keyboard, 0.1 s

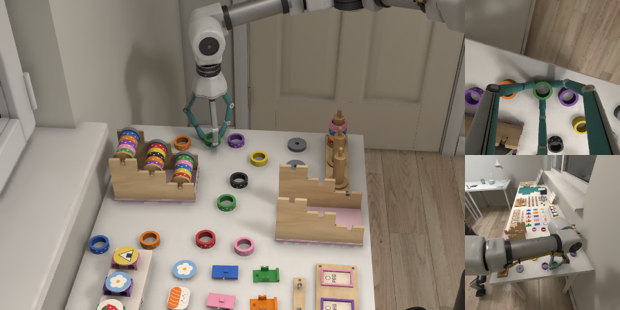R -76 1102 1391, 0 100 0, 94 0 -33, 37, tips 0 -25 199, 22 13 199, -22 13 199. Base. Camera 1115, -1 64 77, 100 2 0

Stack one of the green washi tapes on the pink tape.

> d1 r10 x16
